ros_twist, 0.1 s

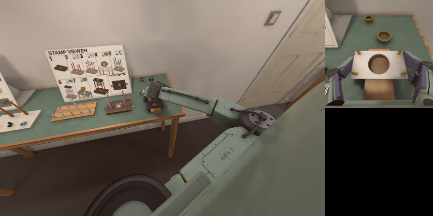R 736 -309 43, 72 -28 -63, -37 -93 0, 103. Base. Camera 222 -45 515, 56 -38 -74, -56 -83 0

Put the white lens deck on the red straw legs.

twist: {linear: {x: 0.018, y: 0.112, z: 0.177}, angular: {x: 0.00, y: 0.00, z: 0.00}}
gripper: {position: 0.094}
cmd_vel: {linear: {x: 0.000, y: 0.000}, angular: {z: 0.00}}
